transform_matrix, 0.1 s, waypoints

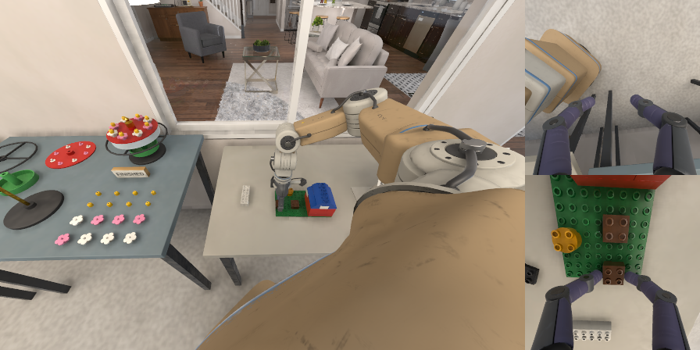R 326 -370 32, -1 1 -100, -73 68 1, 31, tips 0 -23 145, 0 25 146. L 277 342 133, 0 0 -100, 73 68 0, 51, tips 0 34 146, 0 -33 146. Base. Head -42 48. Camera 80 -53 639, 49 -45 -75, -67 -74 0
right matrix: -0.682 -0.732 -0.009 0.326 -0.732 0.682 0.009 -0.370 0.000 0.013 -1.000 0.032; gripper: 0.031; thumb: 0.000 -0.023 0.145; index: 0.000 0.025 0.146
left matrix: -0.684 0.729 -0.005 0.277 0.729 0.684 0.002 0.342 0.004 -0.002 -1.000 0.133; gripper: 0.051; thumb: 0.000 0.034 0.146; index: 0.000 -0.033 0.146
base: 0.000 0.000 0.000
head: -0.734 0.839

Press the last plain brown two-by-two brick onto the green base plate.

right matrix: -0.578 -0.816 -0.009 0.338 -0.816 0.578 0.009 -0.362 -0.002 0.013 -1.000 0.056; gripper: 0.044; thumb: 0.000 -0.030 0.145; index: 0.000 0.030 0.147
left matrix: -0.693 0.721 0.006 0.277 0.721 0.693 -0.002 0.342 -0.006 0.003 -1.000 0.133; thumb: 0.000 0.034 0.145
base: 0.000 0.000 -0.001
head: -0.729 0.839
